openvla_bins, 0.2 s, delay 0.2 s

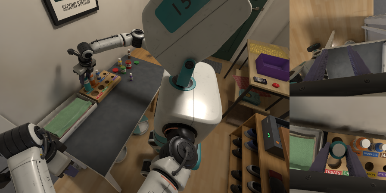R -391 -106 854, -37 48 80, 45 -66 60, 40. L -282 265 480, -5 65 75, -89 -37 26, 52. Base. Camera 728, 5 -66 -75

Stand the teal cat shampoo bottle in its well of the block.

126 132 133 128 128 128 61 128 128 128 128 128 128 103 128 128 128
